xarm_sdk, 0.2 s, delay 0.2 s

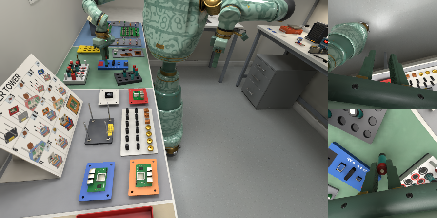R 400 -213 993, -1 1 -100, 99 10 -1, 17. L 292 391 1124, 0 -1 -100, 98 19 0, 28. Base. Camera 1085 573 1488, -67 -35 -65, -53 84 9
right.set_servo_cartesian([399.9, -213.3, 993.4, -179.5, -0.3, 95.9])
right.set_gripper_position(130)
left.set_servo_cartesian([292.3, 391.3, 1124.5, -179.9, 0.4, 101.1])
left.set_gripper_position(214)
base.move(0.0, 0.0, 0.0)

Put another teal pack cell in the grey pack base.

right.set_servo_cartesian([465.1, -283.1, 1003.3, -179.6, -0.1, 91.3])
right.set_gripper_position(68)
left.set_servo_cartesian([292.3, 391.3, 1124.6, -179.9, 0.3, 101.1])
base.move(0.1, 0.0, 0.0)
